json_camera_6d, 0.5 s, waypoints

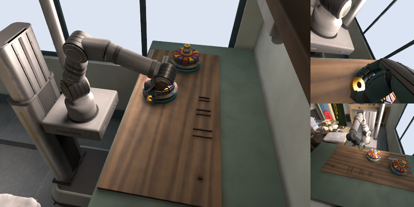R -19 -23 972, 0 72 69, -43 -62 65, 26, tips 13 19 104, 20 58 105, 6 59 105. Base. Camera 765, 0 -72 -69
{"arm": {"position": [-0.019, -0.023, 0.972], "rotation": [-0.902, 0.301, -0.311, -0.433, -0.621, 0.654], "gripper": 0.026, "thumb": [0.013, 0.019, 0.104], "index": [0.020, 0.058, 0.105], "middle": [0.006, 0.059, 0.105]}, "base": [0.000, 0.000, 0.000]}

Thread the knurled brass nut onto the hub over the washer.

{"arm": {"position": [0.021, -0.152, 1.033], "rotation": [-0.901, 0.302, -0.310, -0.433, -0.624, 0.651], "gripper": 0.011, "thumb": [0.014, 0.032, 0.102], "index": [0.019, 0.051, 0.104], "middle": [0.005, 0.052, 0.103]}, "base": [0.000, 0.000, 0.000]}
